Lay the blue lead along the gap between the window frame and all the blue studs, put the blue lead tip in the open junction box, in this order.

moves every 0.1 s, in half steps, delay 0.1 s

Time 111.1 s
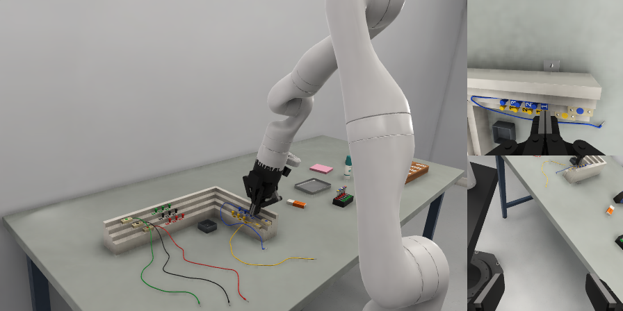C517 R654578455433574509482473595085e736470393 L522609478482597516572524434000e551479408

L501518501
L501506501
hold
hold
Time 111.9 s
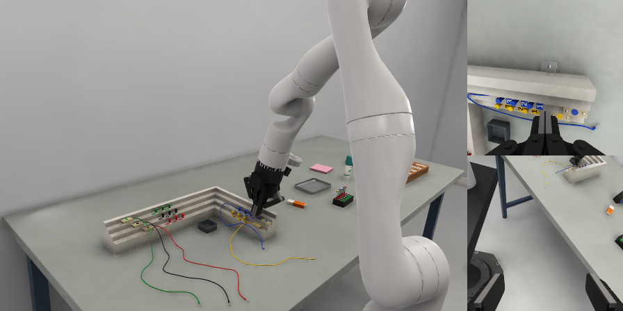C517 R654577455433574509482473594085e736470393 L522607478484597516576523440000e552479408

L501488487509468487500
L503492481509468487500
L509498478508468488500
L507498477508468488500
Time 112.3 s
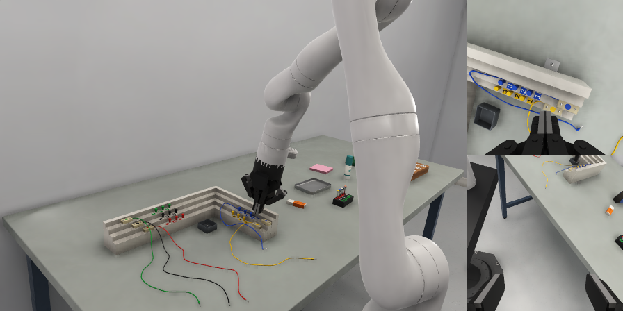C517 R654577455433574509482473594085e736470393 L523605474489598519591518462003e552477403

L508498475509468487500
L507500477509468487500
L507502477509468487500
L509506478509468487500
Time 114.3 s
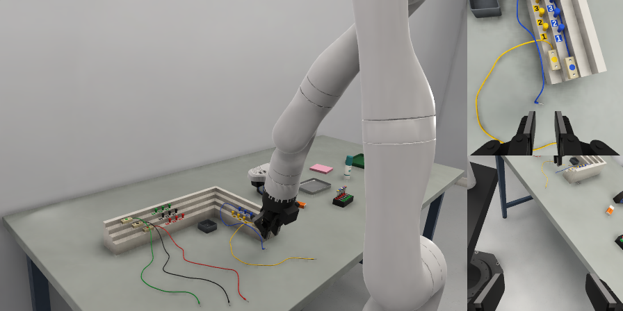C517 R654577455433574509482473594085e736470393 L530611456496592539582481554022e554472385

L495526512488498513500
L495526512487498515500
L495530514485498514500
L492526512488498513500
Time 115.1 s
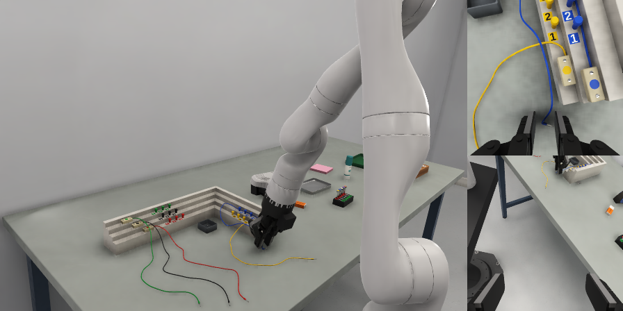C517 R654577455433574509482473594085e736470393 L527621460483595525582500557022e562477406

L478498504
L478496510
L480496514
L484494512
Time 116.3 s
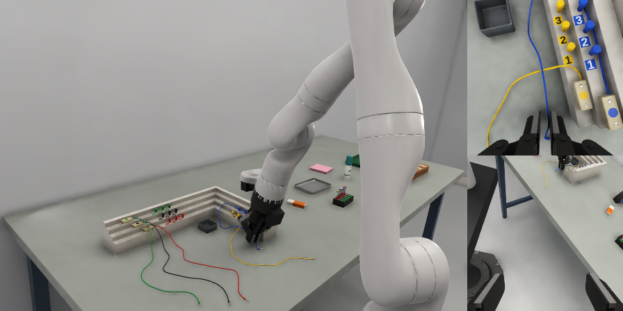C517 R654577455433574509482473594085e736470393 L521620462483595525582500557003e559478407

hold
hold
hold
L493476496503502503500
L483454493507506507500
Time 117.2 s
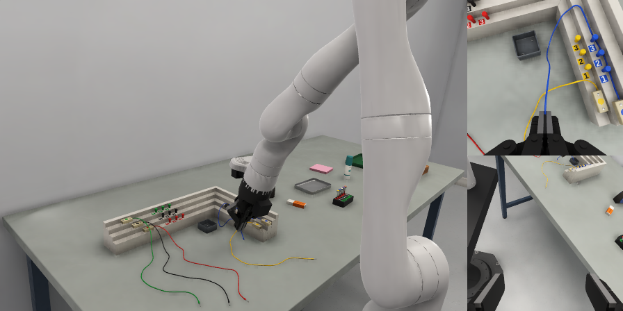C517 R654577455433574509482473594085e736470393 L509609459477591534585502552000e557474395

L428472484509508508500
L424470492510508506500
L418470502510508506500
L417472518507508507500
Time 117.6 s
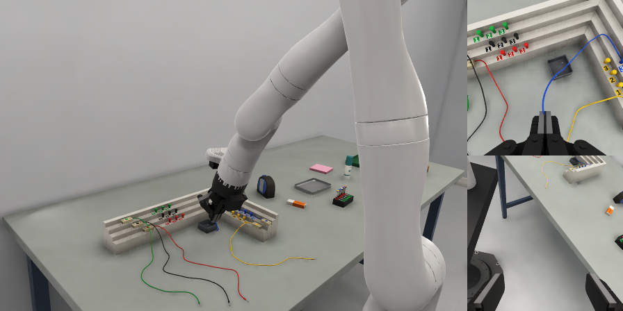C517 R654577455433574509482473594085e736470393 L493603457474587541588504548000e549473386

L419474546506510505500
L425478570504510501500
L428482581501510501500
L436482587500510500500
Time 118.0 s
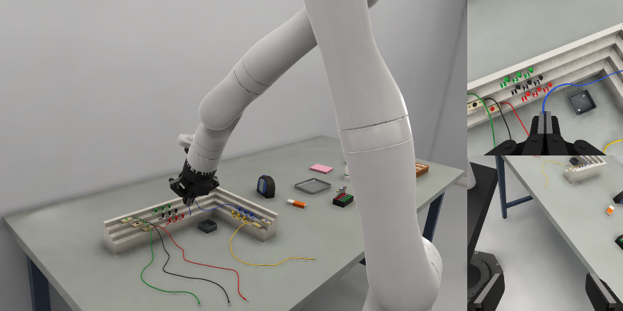C517 R654577455433574509482473594085e736470393 L475598467475585546591505541000e538477387

L439482590500510500500
L440486583
L452492578500498500500
L474500560500490500500e505524566
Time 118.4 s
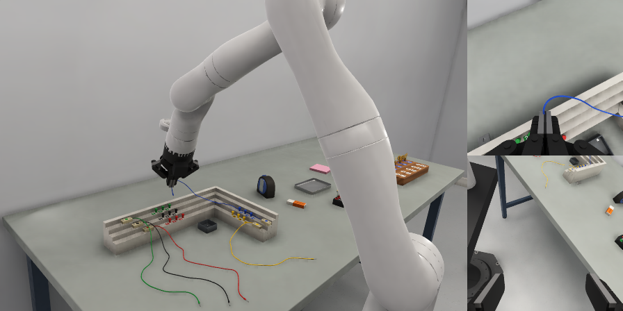C517 R654577455433574509482472594085e736470393 L462594486477585547593505536000e527484398

L502510531499476501500e548506567
L524518506496466502500e577496563
L539522492496464502500e593494561
L541520483497462503500e601498558
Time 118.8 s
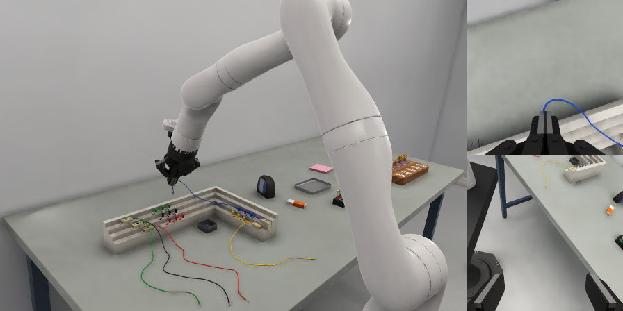C517 R654577455433574509482473594085e736470393 L463597492470587540585505553000e534487413

L543522479496462502500e604506560
L544522480496462502500e606516562
L543524479496462502500e609526564
L545526479496462502500e606534562
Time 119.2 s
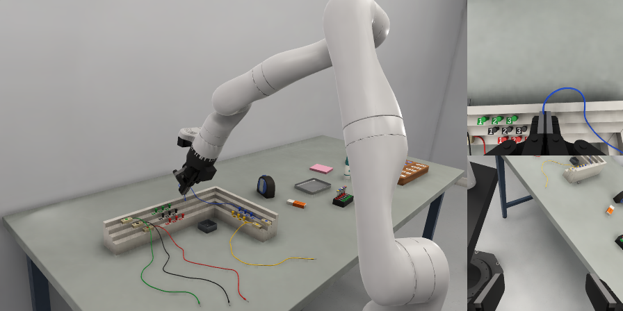C517 R654578455433574509482473595085e736470393 L472602488460587529567506574000e555488425

L543524479496462502500e595538555
L544526478494462500500
L540524479496464502500
L536522481496468502500
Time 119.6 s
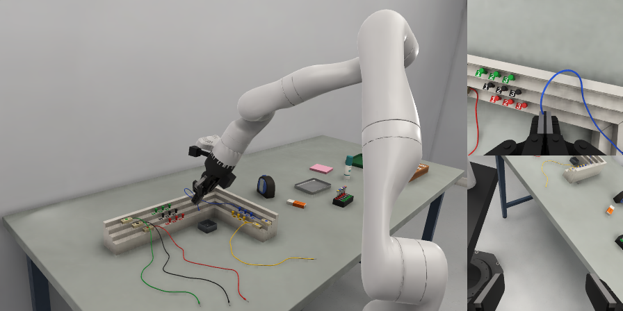C517 R654578455433574509482473595085e736470393 L482607484454588515545508589000e574495437

L523514486497478500500
hold
hold
hold
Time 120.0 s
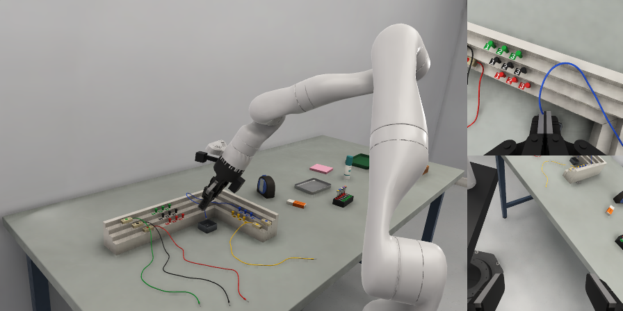C517 R654577455433574509482473594085e736470393 L486609482453588508533509594000e584501442

hold
hold
hold
hold
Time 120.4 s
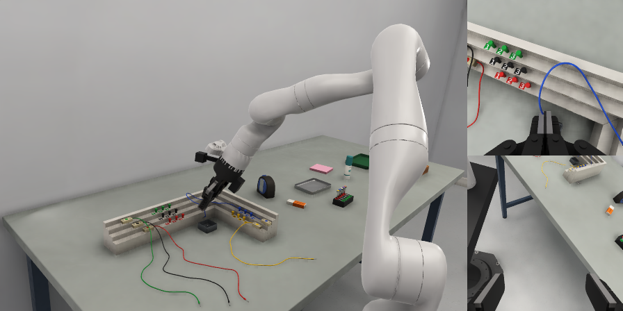C517 R654577455433574509482473595085e736470393 L486609482453588508533510594000e584501442

hold
hold
hold
hold
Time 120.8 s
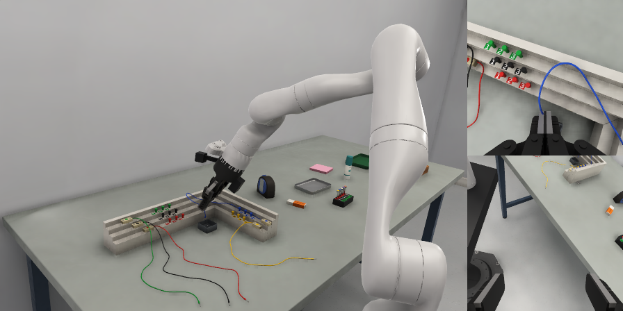C517 R654577455433574509482473594085e736470393 L486609482453588508533510594000e584501442

hold
hold
hold
hold
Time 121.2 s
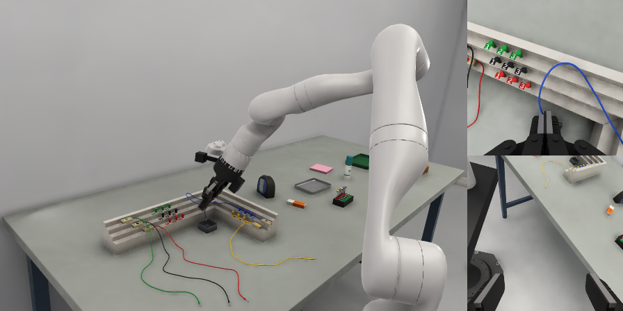C517 R654577455433574509482473594085e736470393 L486609482453588508533510594000e584501442

hold
hold
hold
hold
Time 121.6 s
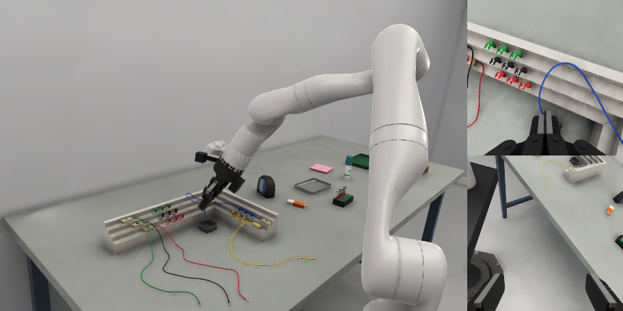C517 R654577455433574509482473594085e736470393 L486609482453588508533510594000e584501442

hold
hold
hold
hold
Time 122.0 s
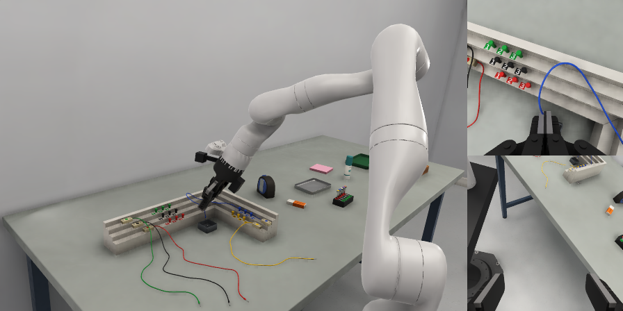C517 R654577455433574509482473594085e736470393 L486609482453588508533510594000e584501442

hold
hold
hold
hold
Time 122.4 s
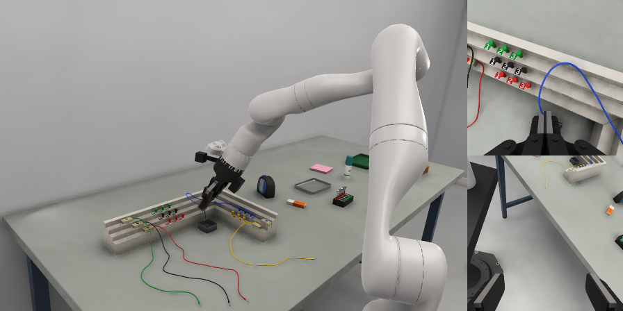C517 R654577455433574509482473594085e736470393 L486609482453588508533510594000e584501442

hold
hold
hold
hold
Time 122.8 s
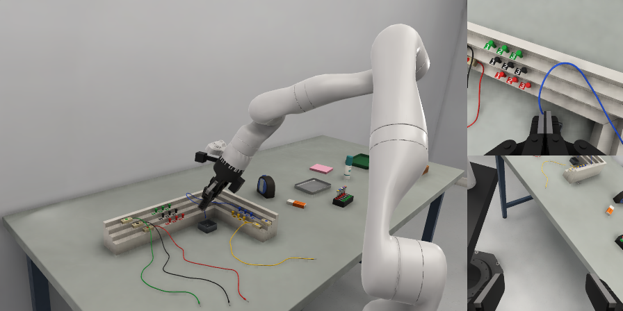C517 R654577455433574509482473594085e736470393 L486609482453588508533510594000e584501442

hold
hold
hold
hold
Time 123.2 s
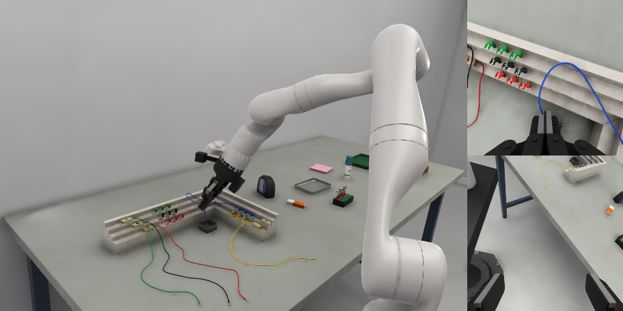C517 R654577455433574509482473594085e736470393 L486609482453588508533510594000e584501442

hold
hold
hold
hold
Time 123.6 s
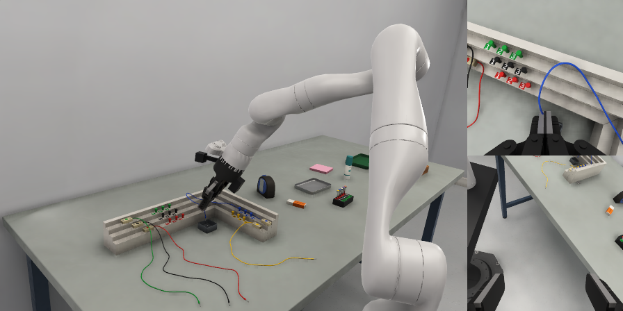C517 R654577455433574509482473594085e736470393 L486609482453588508533510594000e584501442

hold
hold
hold
hold
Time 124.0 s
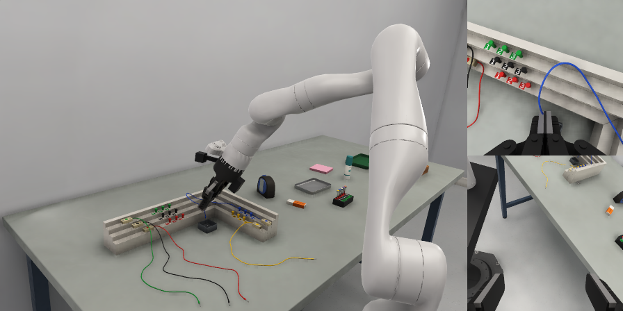C517 R654577455433574509482473594085e736470393 L486609482453588508533510594000e584501442

hold
hold
hold
hold
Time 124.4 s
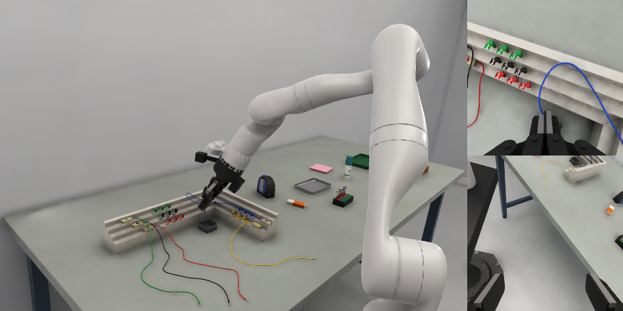C517 R654577455433574509482473594085e736470393 L486609482453588508533510594000e584501442

hold
hold
hold
hold
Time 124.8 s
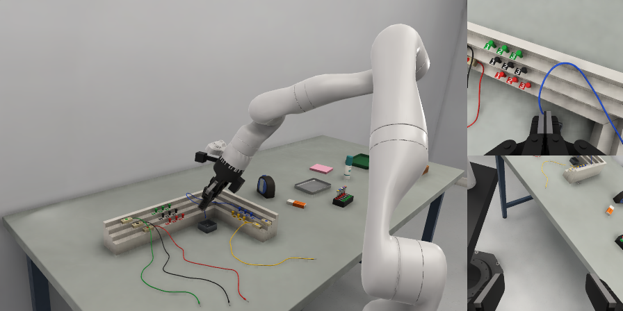C517 R654577455433574509482473594085e736470393 L486609482453588508533510594000e584501442

hold
hold
hold
hold
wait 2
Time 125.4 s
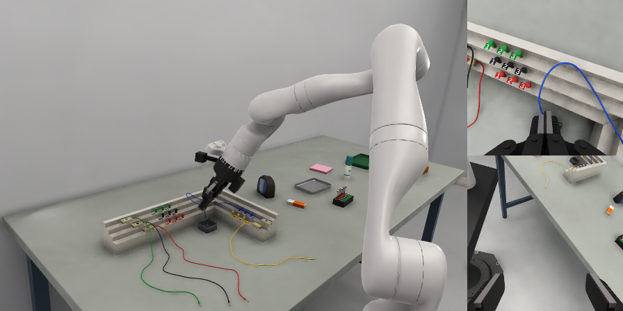C517 R654577455433574509482473594085e736470393 L486609482453588508533510594000e584501442

hold
hold
hold
hold
hold
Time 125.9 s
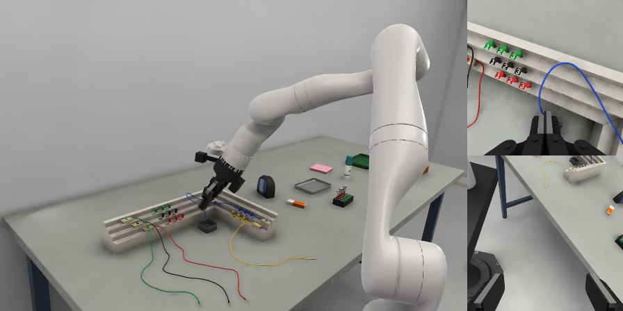C517 R654577455433574509482473594085e736470393 L486609482453588508533510594000e584501442

hold
hold
hold
hold
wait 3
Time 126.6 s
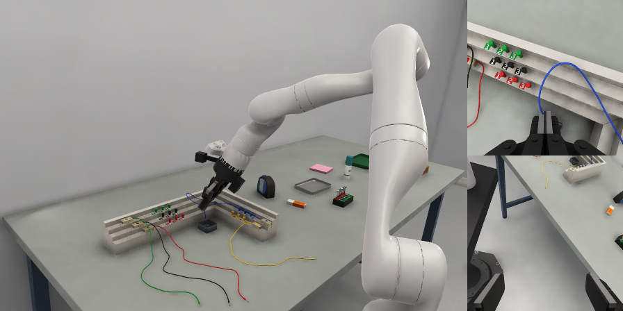C517 R654577455433574509482473594085e736470393 L486609482453588508533510594000e584501442

hold
L500514500
L500530500
L503536497
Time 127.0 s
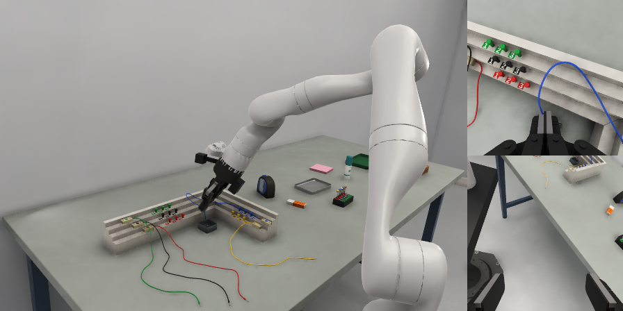C517 R654577455433574509482473594085e736470393 L486611482453588508533510594000e583501443

L507528498
L511524496
L512518495
hold
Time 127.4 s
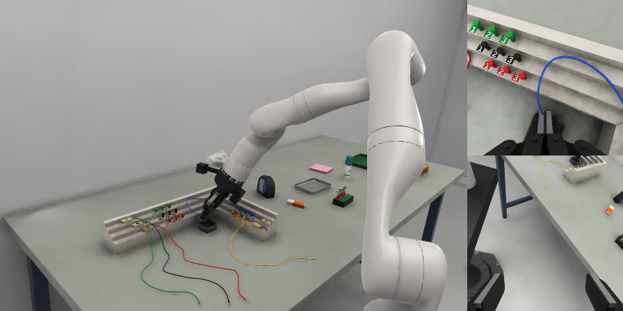C517 R654577455433574509482473594085e736470393 L487617482452588508533510594000e583504445

L504506498
L500502500
hold
hold
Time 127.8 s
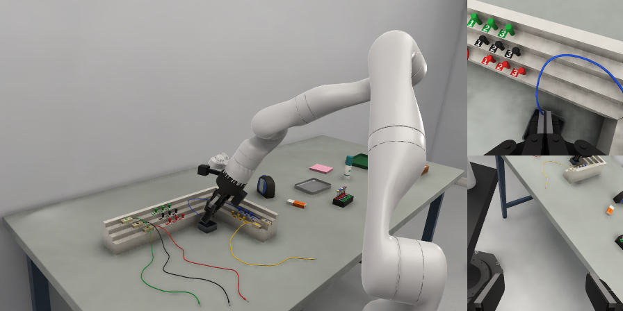C517 R654577455433574509482473594085e736470393 L488618481453588508533510594000e584504445

hold
hold
hold
hold
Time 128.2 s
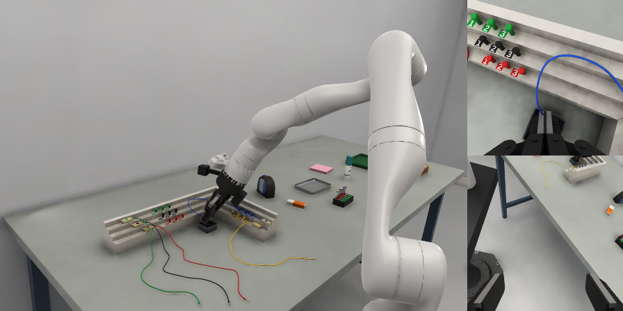C517 R654577455433574509482473594085e736470393 L488618481453588508533510594000e584504445

hold
hold
hold
hold
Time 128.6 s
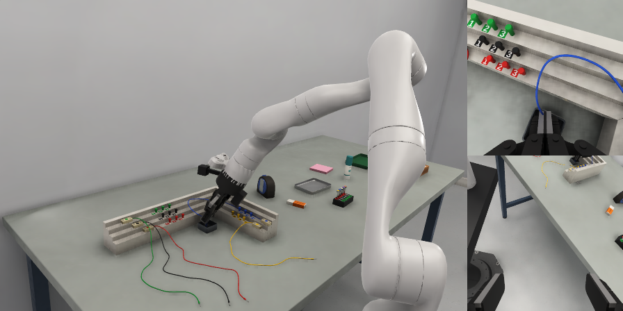C517 R654577455433574509482473594085e736470393 L488618481453588508533510594000e584504445

L500500500500500500515
hold
hold
hold
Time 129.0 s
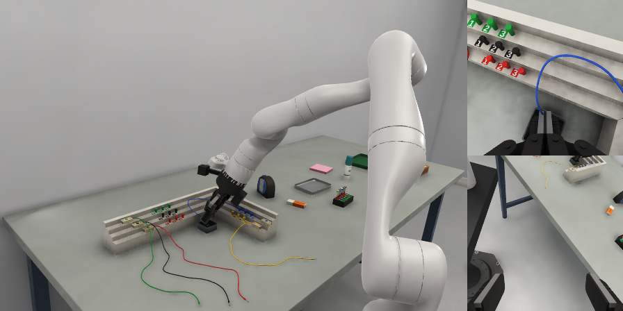C517 R654577455433574509482473594085e736470393 L488618481453588508533510594000e584504445

hold
hold
hold
hold
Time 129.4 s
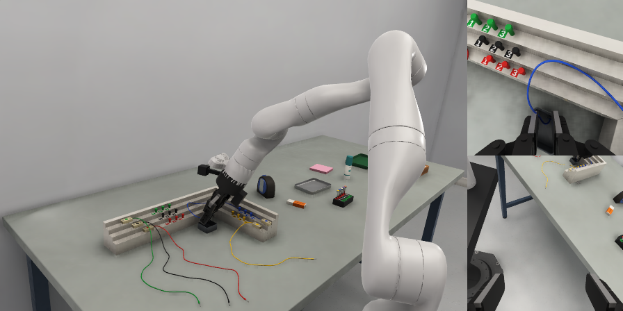C517 R654577455433574509482473594085e736470393 L488618481453588508533510594015e584504445

hold
hold
hold
hold
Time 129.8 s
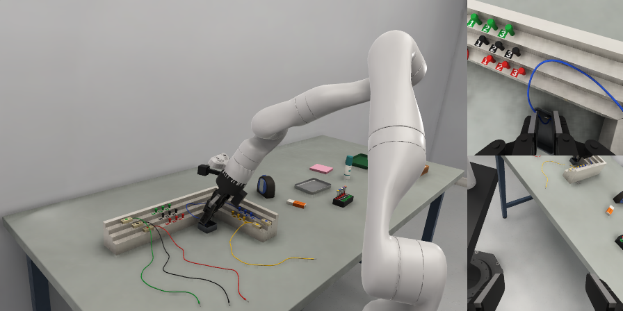C517 R654577455433574509482473594085e736470393 L488618481453588508533510594015e584504445

hold
hold
L503496497
L505492494
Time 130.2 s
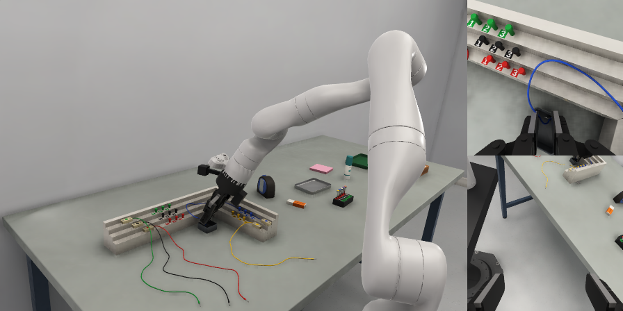C517 R654577455433574509482473594085e736470393 L488618481453588508533510594015e584504445

L507490493
L505490491500500500528
L506482490
L511470488
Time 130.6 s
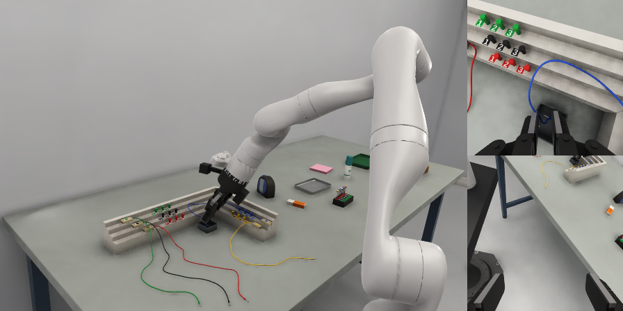C517 R654577455433574509482473594085e736470393 L489616479453588508533509594015e585502443

L516456485
L520444478
L525430472
L528426469e539468447
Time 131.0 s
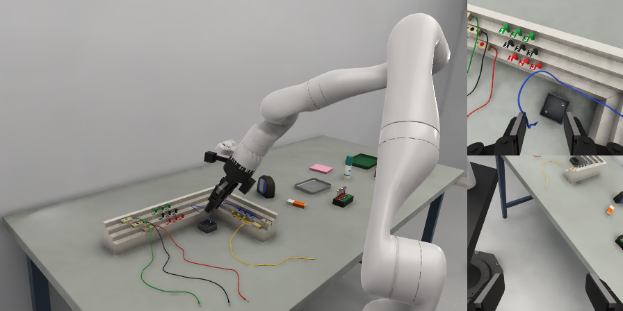C517 R654578455433574509482473595085e736470393 L493605475453588508533509594043e589496436

L523438475e533476457
L515458484e518484471
L507480493e509494487
Le504500498
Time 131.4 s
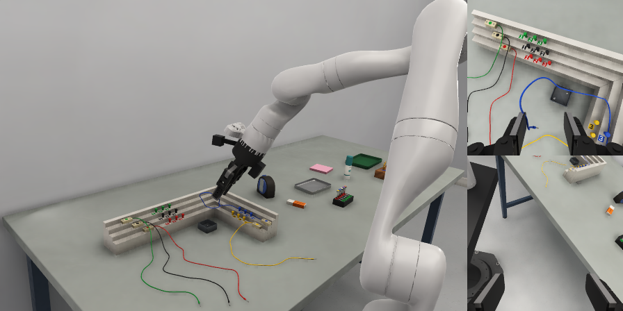C517 R654578455433574509482473595085e736470393 L498593470453588508533509594043e595490425

hold
L499500499
hold
hold
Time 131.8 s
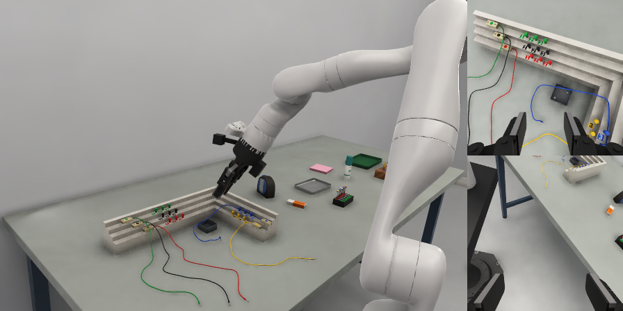C517 R654577455433574509482473594085e736470393 L498593470453588508533509594043e596490425

hold
hold
hold
hold
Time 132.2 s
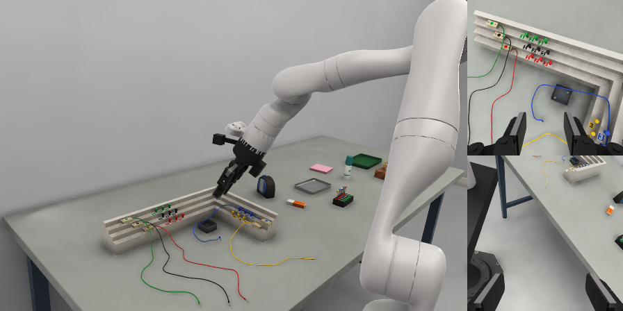C517 R654577455433574509482473594085e736470393 L498593470453588508533509594043e596490425

hold
hold
hold
hold
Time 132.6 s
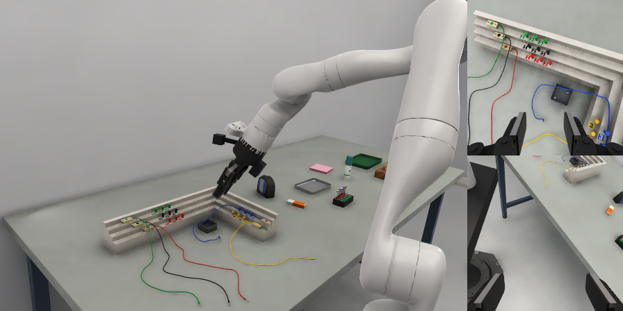C517 R654577455433574509482473594085e736470393 L498593470453588508533510594043e596490425

hold
hold
hold
hold
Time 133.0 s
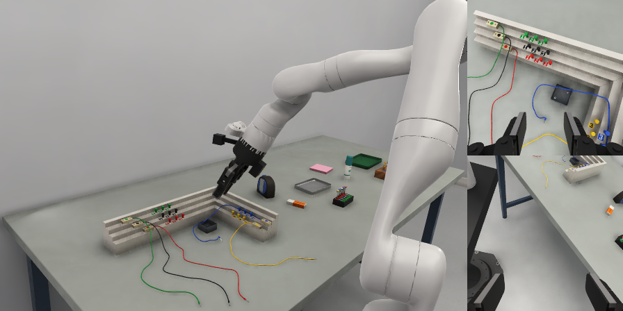C517 R654577455433574509482473594085e736470393 L498593470453588508533510594043e596490425

hold
hold
hold
hold
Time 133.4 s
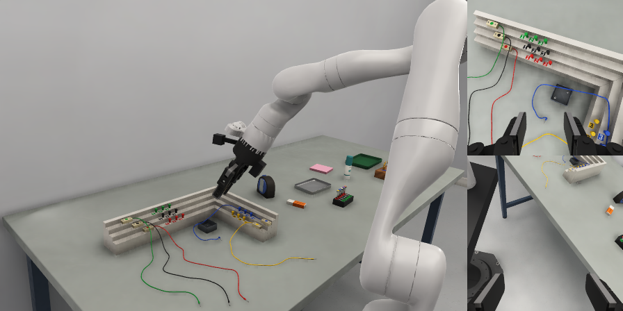C517 R654577455433574509482473594085e736470393 L498593470453588508533510594043e596490425

L501514490507496495474
L502532480515492489500
L503542473522490485500
L505544473524490482500
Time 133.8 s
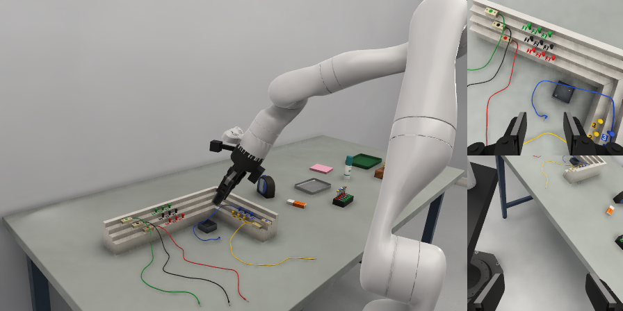C517 R654577455433574509482473594085e736470393 L498597468457589512529501596037e593488423

L504544469524490482500
L502542470526488483500
L504536474522490485500
L503526479518492489500
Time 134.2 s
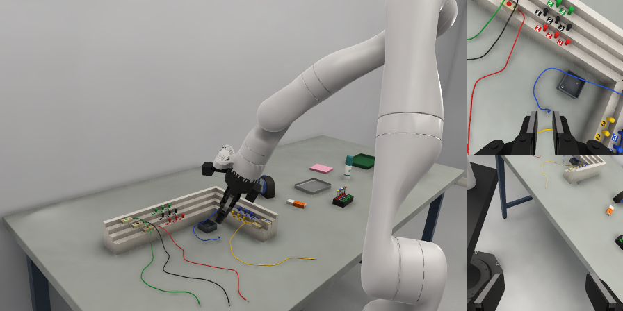C517 R654577455433574509482473594085e736470393 L499607462466591525520481596017e577481415

L505512488
L502502494
hold
hold
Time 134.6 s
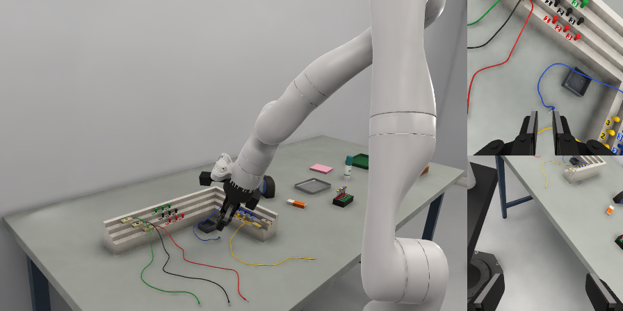C517 R654577455433574509482473594085e736470393 L499610460469590530517475595017e569478410

L490506505494510495500
L481510507487520491500
L474512509482524490500
L478512510481526488500
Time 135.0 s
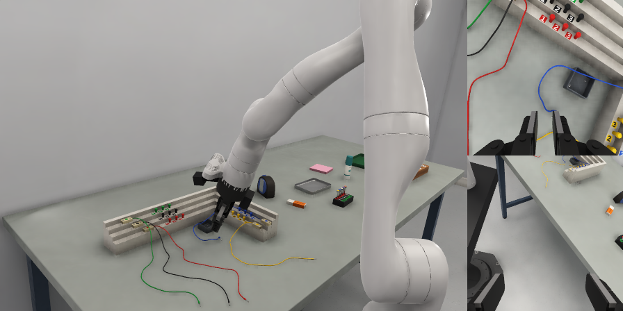C517 R654577455433574509482473594085e736470393 L496611460475593526525480595017e566479413

L475512510481526488500
L476512509481524488500
L475512510481524488500
L475514510481526488500
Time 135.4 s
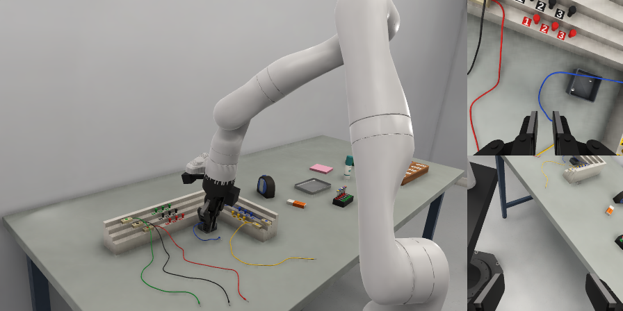C517 R654577455433574509482472594085e736470393 L491614462488598516542491590017e558485422

L475514510482526490500
L476514509482524490500
L481520507485520490500
L485526505488514492500
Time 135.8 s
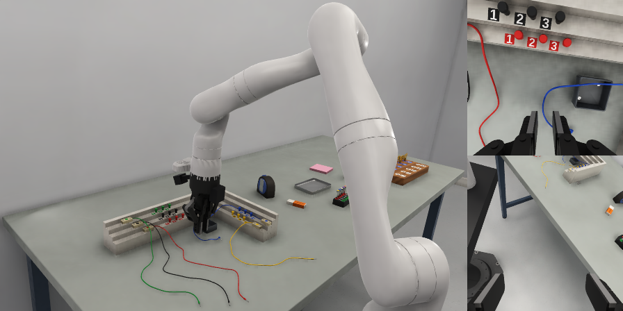C517 R654577455433574509482472594085e736470393 L486617464498600503558499582017e549494432

L492530503496508496500
L497526503
L500514500500500500500
L500504500
